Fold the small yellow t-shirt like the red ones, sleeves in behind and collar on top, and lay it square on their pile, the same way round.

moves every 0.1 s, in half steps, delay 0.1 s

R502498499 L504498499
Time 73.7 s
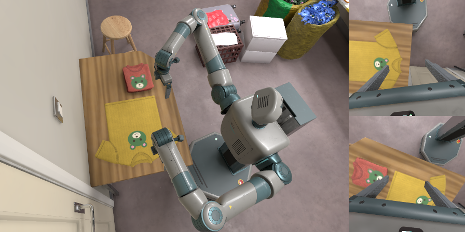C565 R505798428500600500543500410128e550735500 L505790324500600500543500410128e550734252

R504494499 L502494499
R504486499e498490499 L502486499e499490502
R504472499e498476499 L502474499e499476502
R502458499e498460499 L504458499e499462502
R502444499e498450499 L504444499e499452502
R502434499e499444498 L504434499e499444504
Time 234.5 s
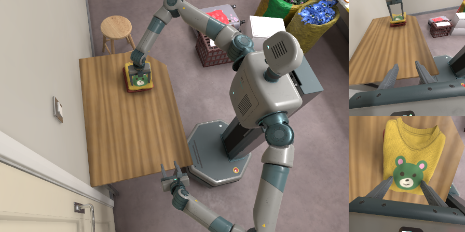C565 R470835459500600501597500523099e519726515 L516815320482566573597500524060e601753229

R502454500
R502450500
R502448500
R502450500
R502450500
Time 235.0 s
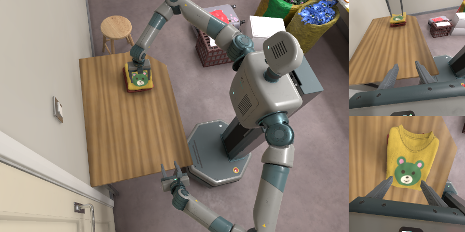C565 R470825459500600501597500523099e521721518 L516814320482566573597500524060e601753229

R502452500
R502456500e504480503
R502462500e502478500
R502468500e502484500
Re498492498
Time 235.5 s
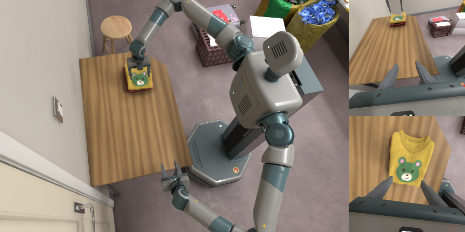C565 R470817459499600501597500523099e523718519 L516815320482566573597500524060e601753229

R502488500
hold
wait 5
R502498502
hold
hold
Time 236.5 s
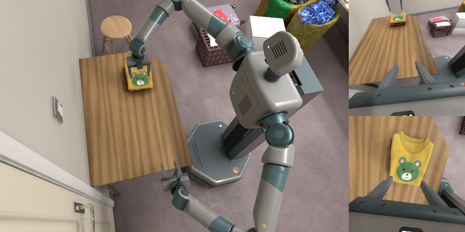C565 R470815459500600501597500523099e523717519 L516815320482566573597500524060e601753229

hold
hold
R500504514
R498510528500500500497
R497518546
R496522554
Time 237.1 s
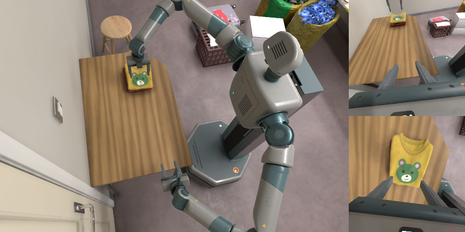C565 R470816462500600501597500523096e524718520 L516815320482566573597500524060e601753229

R496526554
R496528550500500500497
R498530542
R499532534
R500530526
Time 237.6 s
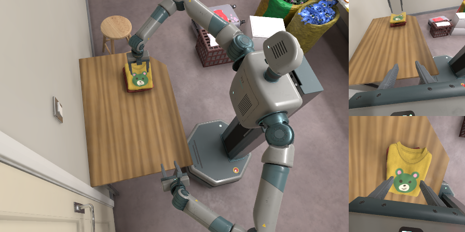C565 R469822472500600500597500523093e527721524 L516815320482566573597500524060e601753229

R501528518
R502526512
R501522508
hold
hold
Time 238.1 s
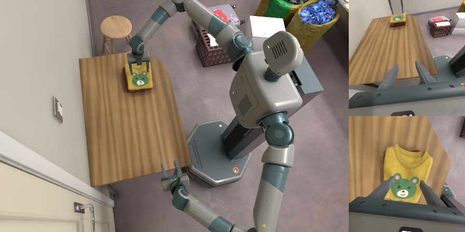C565 R468828475500600501597500523093e528723524 L516815320482566573597500524060e601753229

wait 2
R504500501
R504504501
R504508501e497496495
R504512501500500502500
R502512500
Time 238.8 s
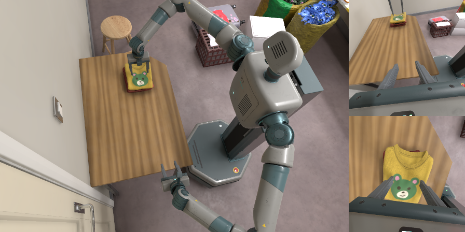C565 R469829475500600501597500523093e528724524 L516815320482566573597500524060e601753229

R502512498
R502514498
R502514500
R502514500
R502514500500500500497
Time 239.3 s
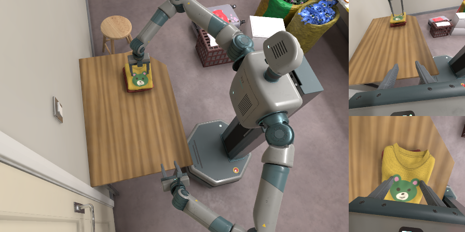C565 R469832475499600501597500523093e527724523 L516815320482566573597500524060e601753229

R502512500500500500509
R502514500
R502514500
R502514500
R502514500
